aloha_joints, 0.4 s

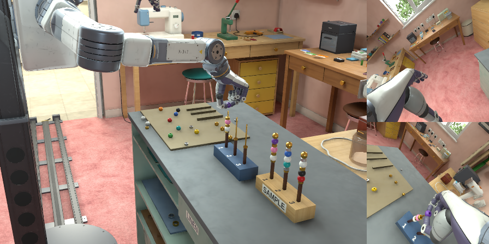R joints 56 83 -66 105 80 -44 6, 522 -419 171, 1 0 -100, 96 29 1, 4, tips 18 32 106, 19 60 108, 7 44 64, -10 42 58, -22 41 52. L joints 80 74 -51 117 69 -96 52, 500 375 385, 0 0 -100, -96 -29 0, 96, tips 15 12 123, 21 -106 124, 4 -106 125, -13 -107 122, -28 -104 102. Torso joints 760. Base. Camera -22 -1452 591, 33 87 -37, 93 -36 0
[1.388, 1.284, -0.895, 2.043, 1.203, -1.677, 0.914, 1.00, 0.015, 0.012, 0.123, 0.021, -0.106, 0.124, 0.004, -0.106, 0.125, -0.013, -0.107, 0.122, -0.028, -0.104, 0.102, 0.979, 1.449, -1.153, 1.828, 1.396, -0.773, 0.104, 0.05, 0.018, 0.032, 0.106, 0.019, 0.060, 0.108, 0.007, 0.044, 0.064, -0.010, 0.042, 0.058, -0.022, 0.041, 0.052, 0.760, 0.000, 0.000, 0.000]

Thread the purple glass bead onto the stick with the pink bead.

[1.387, 1.284, -0.895, 2.043, 1.203, -1.676, 0.914, 1.00, 0.015, 0.012, 0.123, 0.021, -0.106, 0.124, 0.004, -0.106, 0.125, -0.013, -0.107, 0.122, -0.028, -0.104, 0.102, 0.962, 1.445, -1.162, 1.820, 1.386, -0.749, 0.104, 0.00, 0.018, 0.035, 0.105, 0.019, 0.056, 0.106, 0.007, 0.044, 0.064, -0.010, 0.041, 0.058, -0.022, 0.041, 0.052, 0.760, 0.000, 0.000, 0.000]
